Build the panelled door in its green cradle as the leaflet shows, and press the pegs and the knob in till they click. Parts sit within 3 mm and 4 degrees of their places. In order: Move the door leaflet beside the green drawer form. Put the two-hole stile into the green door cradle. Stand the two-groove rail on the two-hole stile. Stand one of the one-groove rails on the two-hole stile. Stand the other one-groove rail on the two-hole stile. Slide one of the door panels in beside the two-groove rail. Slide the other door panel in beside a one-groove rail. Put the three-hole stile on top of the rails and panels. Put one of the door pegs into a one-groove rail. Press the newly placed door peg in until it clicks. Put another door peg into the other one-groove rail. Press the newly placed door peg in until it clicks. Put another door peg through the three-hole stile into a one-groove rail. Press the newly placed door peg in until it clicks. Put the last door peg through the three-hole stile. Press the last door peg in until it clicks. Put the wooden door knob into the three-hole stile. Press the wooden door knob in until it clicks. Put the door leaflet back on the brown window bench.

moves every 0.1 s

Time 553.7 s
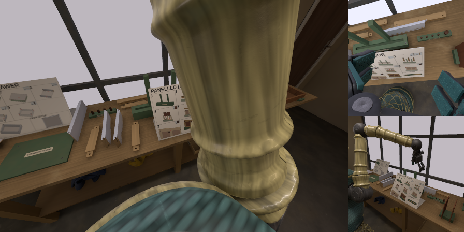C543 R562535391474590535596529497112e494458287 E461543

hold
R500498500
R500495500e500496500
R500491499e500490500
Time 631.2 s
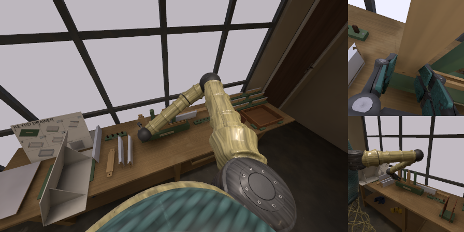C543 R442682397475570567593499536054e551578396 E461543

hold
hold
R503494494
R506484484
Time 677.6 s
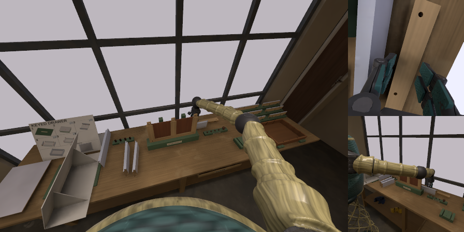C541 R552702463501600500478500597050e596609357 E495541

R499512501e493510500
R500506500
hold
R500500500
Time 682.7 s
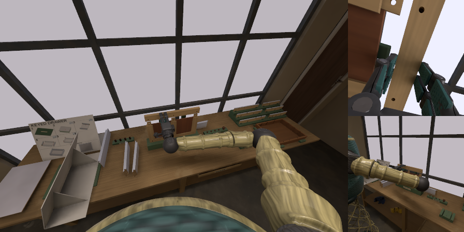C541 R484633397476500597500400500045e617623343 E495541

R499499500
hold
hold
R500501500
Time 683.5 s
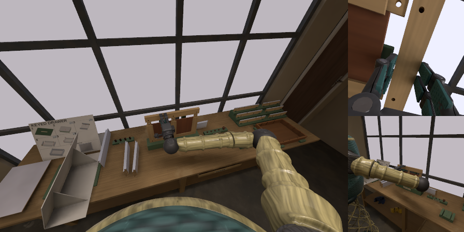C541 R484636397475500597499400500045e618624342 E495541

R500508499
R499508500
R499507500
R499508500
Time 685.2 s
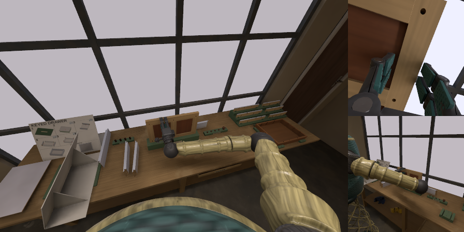C541 R484645397475500597499400500055e617629341 E495541

R501499498
R506499487
R515499478500499498500
R533499487499497491500e536482485
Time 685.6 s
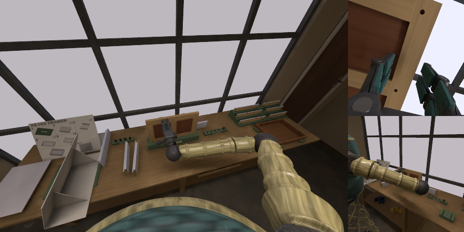C541 R488645391474501596496400500055e621628339 E495541

R550497504499496485500e553467478
R559494513499494481500e560454472
R559492513499494479496e559451468
R558491510499493478500
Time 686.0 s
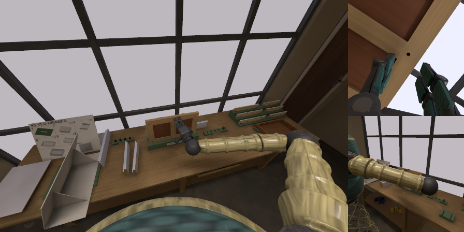C541 R513643396468511594467406500051e644611328 E495541

R558492509499493477497
R558493510499493476500
R559496511498493475497e539459456
R559500511498493474500e533467456
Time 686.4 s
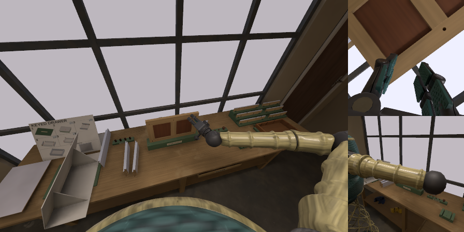C541 R539641400465525590436424496046e664591310 E495541

R558504511498492473500
R556510512498492473500
R554516514499493474495
R551526515499493475500
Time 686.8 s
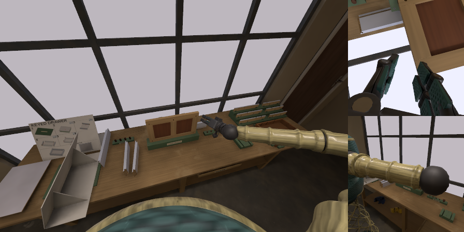C541 R563646406467540586412454488041e674580295 E495541

R547533516498493477500e505493489
R542539517498494479500
R536544517499495481500
R530548517499496484500
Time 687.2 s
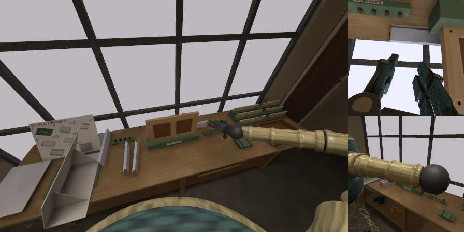C541 R581664414473550582404482480041e674578293 E495541

R526551516499497486500
R521553516499497488500e488513522
R517553515499498490500e487520522
R513546513500499492500e487518521
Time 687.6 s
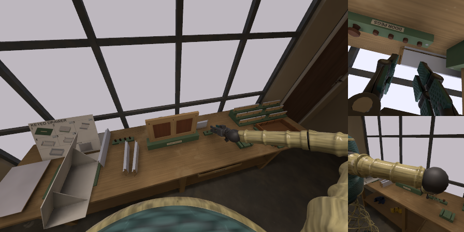C541 R590687420478555581403497476041e670583302 E495541

R508535510500499494500e489513517
R503519505
hold
hold
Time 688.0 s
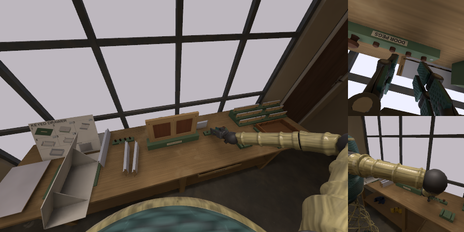C541 R592694423480556580403501475041e667587306 E495541

R500499499
R499502502500500500485
R496509515
R493515526
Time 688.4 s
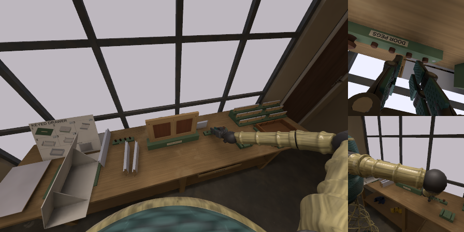C541 R591696427479556580403501475026e665588309 E495541

R493514523
R496507513
R499501503
hold
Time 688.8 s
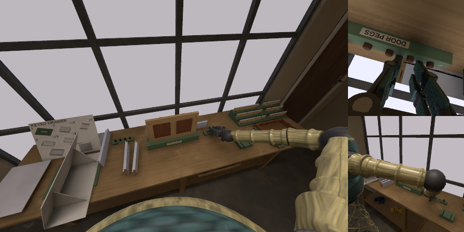C541 R590699432480556580403501475026e661591315 E495541

R498500499500500500474
hold
hold
R500499500
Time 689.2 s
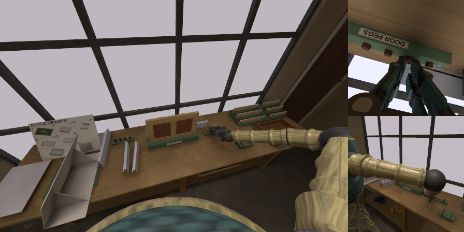C541 R590700432480556580403501475013e661591314 E495541

hold
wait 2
R499495499
R500490499
R500485500
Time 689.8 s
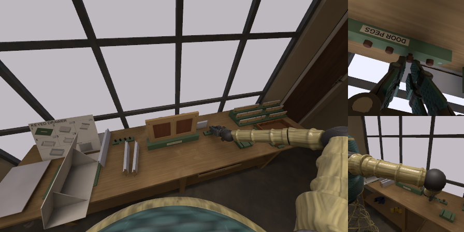C541 R590698432480556580403501475013e661589314 E495541

R500482499500501501500
R506479496499504504500
R513477492498508508500e515492479
R517477487497513513500e517494475
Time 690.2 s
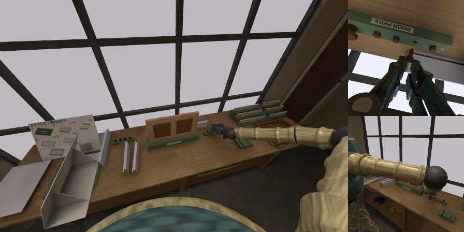C541 R593689430481556581402494481013e665585309 E495541

R516479483496517517500e517498473
R510482483496519518500e514498477
R503485484496519518500e510498483
R498487484495519519500e507500487
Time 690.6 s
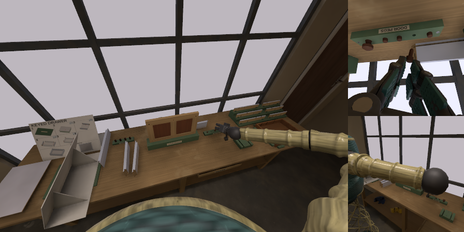C541 R598681423488557581406468509013e671584300 E495541

R494488485495519519500e505503490
R491490485495519519500
R488492486495519519500
R486492487495520519500
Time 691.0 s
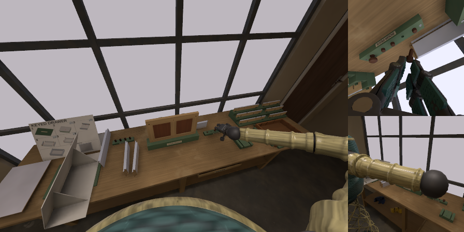C541 R594677416494561579425445537013e672585296 E495541

R484493487495520518500
R482495487495519518500
R481496488496519519500
R480497489496519519500
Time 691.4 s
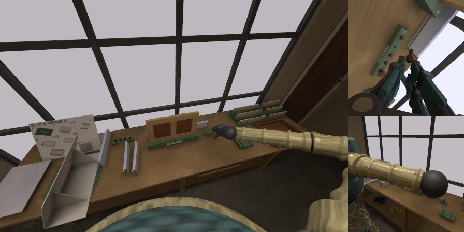C541 R587675411499565576458431559013e672586298 E495541

R479498490495519518500
R478499489495519518500e495507509
R477500490495519519500e494510509
R476500490495519519500
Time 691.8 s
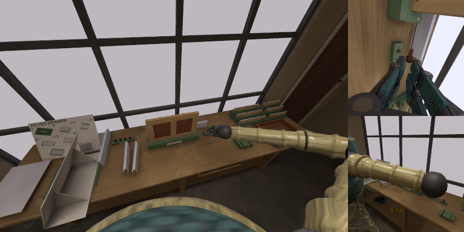C541 R578674406501571571497429571013e669589302 E495541

R477501491495519519500
R476503492495519519500
R476505492495519519500
R476505493495519519500
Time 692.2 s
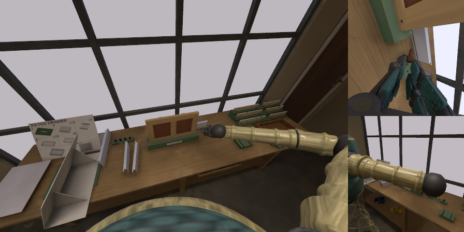C541 R568675403499576565537440571013e666592307 E495541

R476507494495519519500
R476509495495519519500e491516509
R477511496495519518500
R478513497496519518500
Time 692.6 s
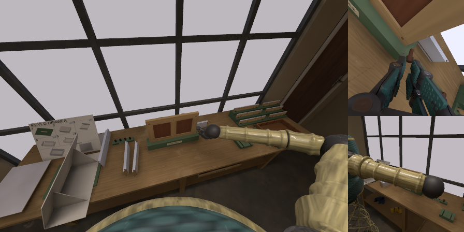C541 R558680400495580559571461559013e662599312 E495541

R480515499496519519500
R481519501495519519500
R484522503495519519500
R488523505496516516500
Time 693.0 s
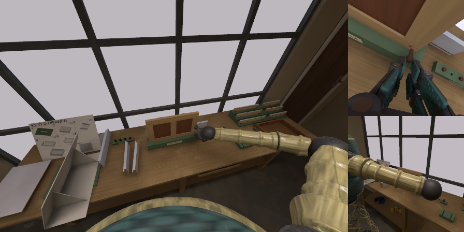C541 R550688401489582556593488536013e658606315 E495541

R493521505498512512500e495519499
R497512503499507507500
R499504500
hold
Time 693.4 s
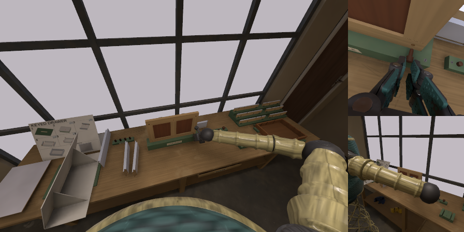C541 R548694402485582555597500525013e656611314 E495541

hold
R499499502500499499500
R499499504
R499500506499499500500
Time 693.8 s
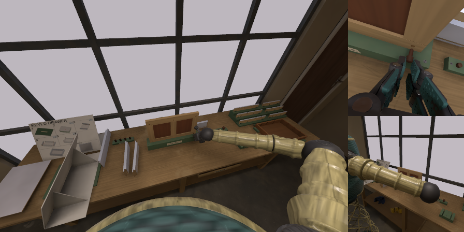C541 R548694403486582555597500526013e656611315 E495541

R498500507
R497499507
R497499507
R498499507
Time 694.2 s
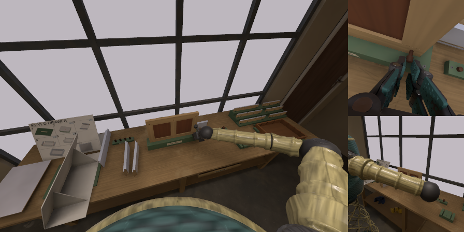C541 R547694406485583554596500527013e655611317 E495541

R498499507
hold
hold
hold
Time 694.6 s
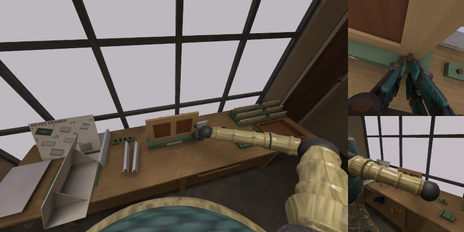C541 R547694407485583554596500527013e654611318 E495541

R499500501501500500510
R499500501501500500508
R499499501500500500500
hold
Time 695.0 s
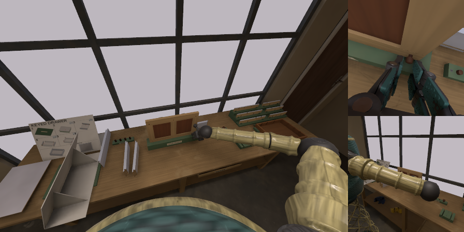C541 R546694408485583554596500527021e654611318 E495541

R500500498
R501501494
R502501491500500499500
R502501490500501499500
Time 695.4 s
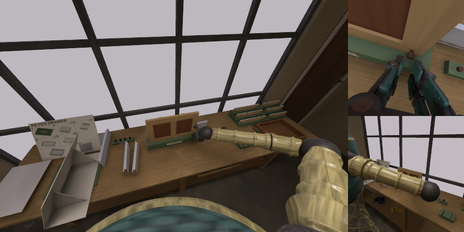C541 R547694405486583554596499526021e654610317 E495541

R501501492
hold
hold
R500500500499500500479
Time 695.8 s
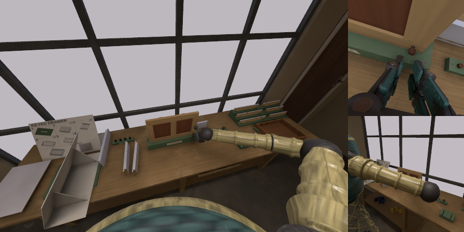C541 R547694404486583554597499526021e655611316 E495541

hold
hold
hold
hold
R499499502
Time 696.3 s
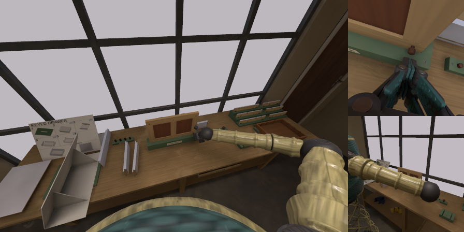C541 R548694404486583554597499526000e655610316 E495541

R498499504
R498499504
R498499504
R499499505
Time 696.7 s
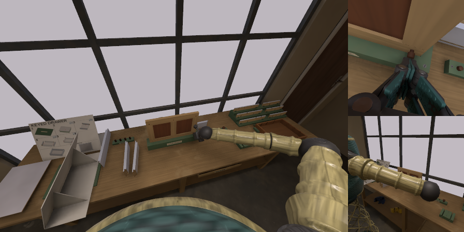C541 R547694406486583554597499526000e654610317 E495541

R499500505
R498500507
R498500508
R498500509
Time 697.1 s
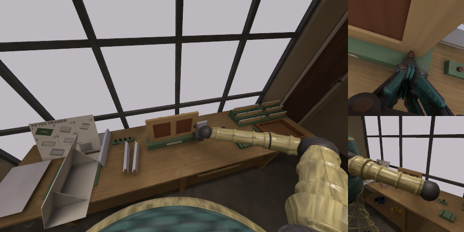C541 R547694407486584553597500526000e654610319 E495541

R498500509
R498501507
R499501505
R500501502501500500500e500505498
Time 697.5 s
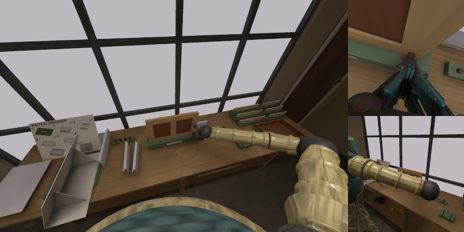C541 R546694408486583553597499526000e653610319 E495541

R501501498
R501501494
R502500491
hold
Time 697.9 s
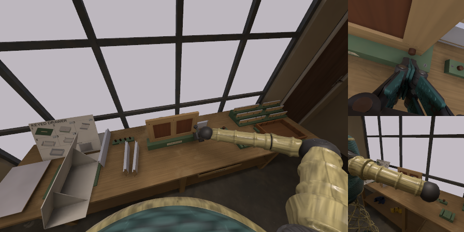C541 R547694405486583554597499526000e655611317 E495541

R500500498
hold
hold
R504493489499502501500
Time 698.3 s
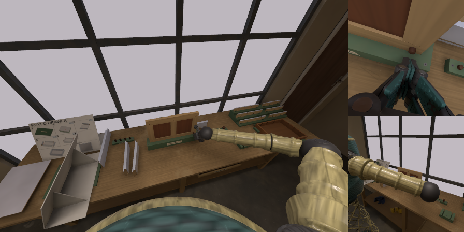C541 R547694404486583554597500526000e655611316 E495541

R507487480498505504500
R509485484495511510500
R509489493491517515500
R509493500490519517500
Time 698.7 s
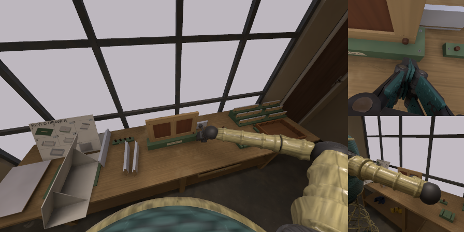C541 R551689399482585549598517506000e660608311 E495541

R508496502490520518510
R507497502490520518508e507503488
R507497503490520518511
R507499504490520518500
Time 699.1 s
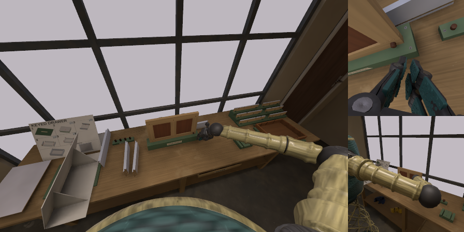C541 R555688400472586543587542473011e663609306 E495541

R506500505490520517504
R507501506490520517500
R507501506490520518504
R508501506490520518500
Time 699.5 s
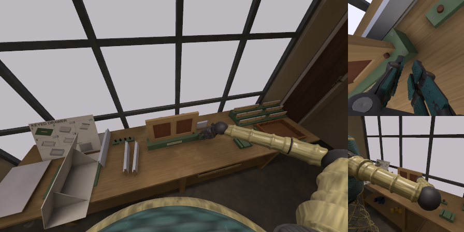C541 R558688402462584539560555442019e665609302 E495541

R508501507491519518504
R508503508491519518500e504506490
R509503508490520517504e504507490
R510503508490520517500
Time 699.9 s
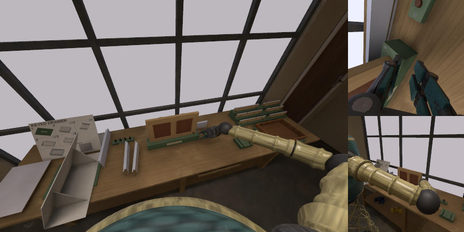C541 R562689406452578540524556421027e667611298 E495541

R510503509491520518504
R511503510491520518500
R512503510490520518505
R514504511490520518500
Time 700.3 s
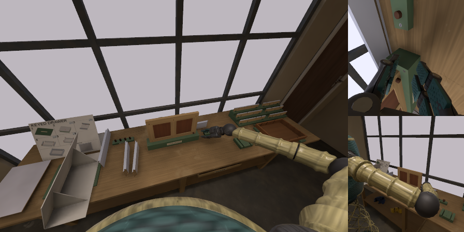C541 R567691410445570545485544412036e669612295 E495541

R515504512491520517503
R518504512491520517500e502506492
R520504513490520518500e502507491
R524503515490520518500e502506492
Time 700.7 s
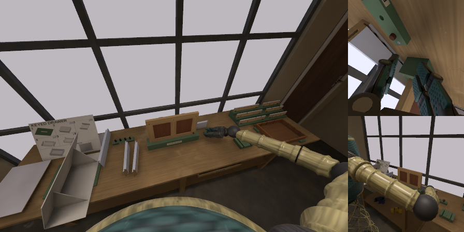C541 R576693416441562552449522417040e670615291 E495541

R527503516491519517500
R527502515493516514500
R523502512494513511500
R514500508497508506500
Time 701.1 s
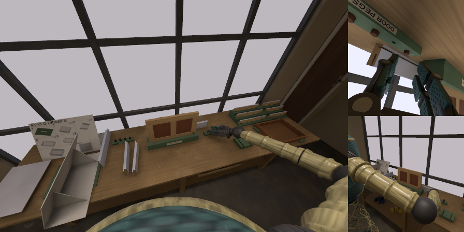C541 R586693422442556559429502429040e670616289 E495541

hold
R499499500500500500500
hold
hold
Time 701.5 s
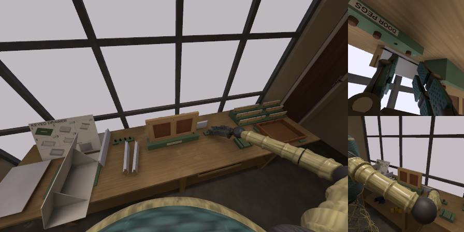C541 R587693423442556559429501430040e670616289 E495541

R488510511500500500487
R479519520
R481517518500500501500
R491508510
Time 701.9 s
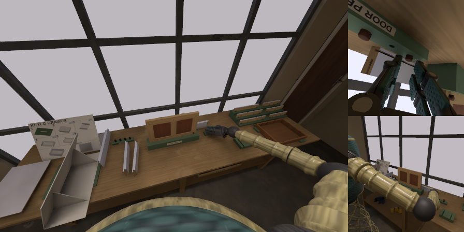C541 R581699429442556559429500430027e665622294 E495541

R497501502
hold
R499500500
R499501500500500499474
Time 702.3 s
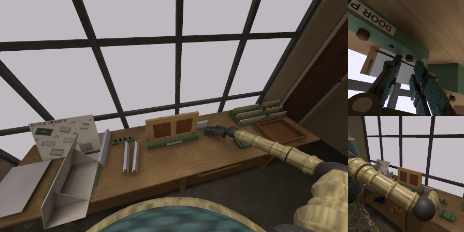C541 R580700430442556559429500430027e664623296 E495541

R499500500
hold
hold
hold
hold
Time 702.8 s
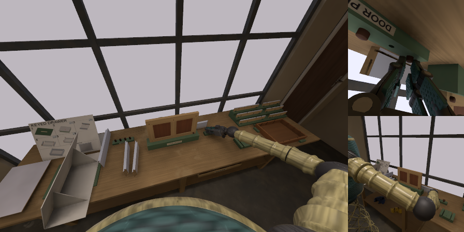C541 R580700430442556559429501430013e664622296 E495541

R500495500
R500490500
R499485499
R499482498e504493497
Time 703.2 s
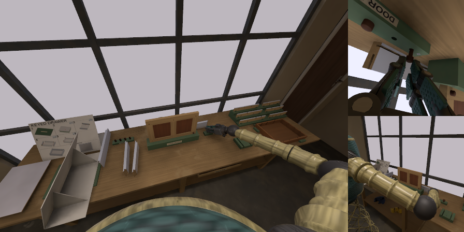C541 R580695429442556559429501430013e665620296 E495541

R501475497501499499500
R503467495501497498500
R504455490502495496500
R505447485503492493500
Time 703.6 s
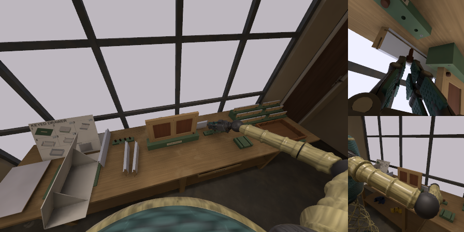C541 R582679426442557558433506426013e669612293 E495541

R503443481505490491500e516472482
R500444478506488490500e514477481
R495446475506486489500
R490448473507484487500
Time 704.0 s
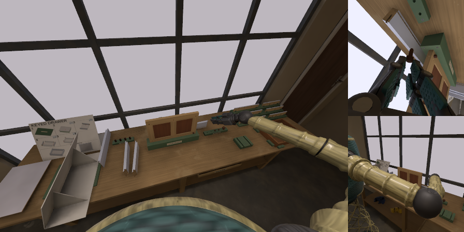C541 R582655417442561553449523417013e676601285 E495541

R484454471509482485500
R478463469509481483500
R473473469509481483500
R470481470509480483500
